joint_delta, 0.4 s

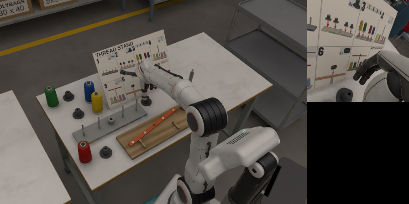R joints 28 5 111 -49 48 52, 526 -332 846, 0 1 -100, 35 -94 -1, 60, tips 21 25 176, 33 107 178, 9 107 178, -14 57 94, -30 56 85. Torso joints 312. Base. Camera -15 523 1890, 34 -58 -74, -81 -58 8

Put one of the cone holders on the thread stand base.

R500533537461435591487t500506500i500492500m500492500r500500500l500500500 B500500500
